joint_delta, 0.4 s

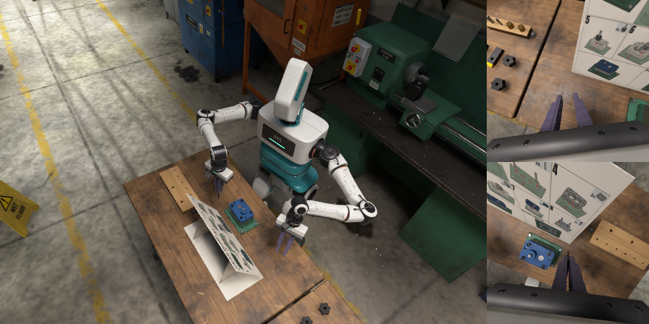R joints 102 15 -84 78 -81 103 58, 493 -56 1075, -1 -3 -100, 10 -99 2, 5. L joints 72 66 -61 115 -109 93 56, 489 342 1001, 34 8 -94, 22 -98 0, 26. Torso joints 381. Base. Camera 1111 630 2310, -50 -44 -75, -69 72 4

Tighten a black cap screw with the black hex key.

R503460493534514470117495 B500500500
